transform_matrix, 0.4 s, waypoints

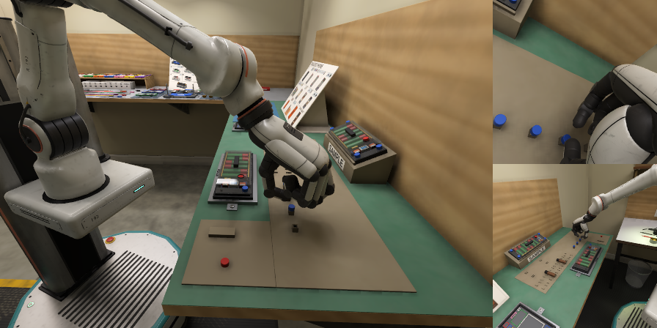R 703 45 854, 0 0 -100, 100 8 0, 7, tips 25 46 154, 25 88 156, 9 61 104, -14 57 93, -31 56 83. Base. Camera 749 -343 1143, -32 83 -46, 93 37 1
matrix: -0.081 0.997 0.001 0.703 0.997 0.081 0.002 0.045 0.002 0.002 -1.000 0.854; gripper: 0.007; thumb: 0.025 0.046 0.154; index: 0.025 0.088 0.156; middle: 0.009 0.061 0.104; ring: -0.014 0.057 0.093; little: -0.031 0.056 0.083
base: 0.000 0.000 0.000

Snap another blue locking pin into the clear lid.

matrix: -0.090 0.996 0.001 0.703 0.996 0.090 0.001 0.044 0.001 0.001 -1.000 0.834; gripper: 0.010; thumb: 0.025 0.045 0.155; index: 0.025 0.089 0.156; middle: 0.009 0.062 0.106; ring: -0.014 0.057 0.094; little: -0.030 0.056 0.085
